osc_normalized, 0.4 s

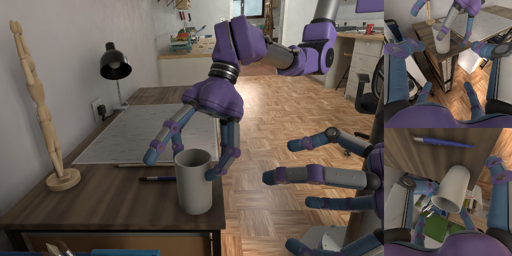R 752 -211 97, 53 4 -85, -8 100 0, 69, tips 0 -43 175, 116 0 177, 0 46 178, -116 0 177. L 686 -24 94, 20 -91 -37, -63 -41 66, 144, tips 0 82 179, 82 0 179, 0 -82 179, -82 0 179. Camera 1024 119 361, -59 -71 -39, -75 66 -6

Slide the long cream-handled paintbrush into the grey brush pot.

[0.000, 0.000, 0.000, 0.000, 0.000, 0.000, -0.11, 0.000, -0.129, 0.013, 0.149, 0.000, -0.085, 0.000, 0.103, 0.005, -0.151, 0.000, -0.089, 0.000, 0.000, 0.000, 0.000, 0.000, 0.000, -0.48, 0.000, 0.000, 0.000, 0.000, 0.000, 0.000, 0.000, 0.000, 0.000, 0.000, 0.000, 0.000]
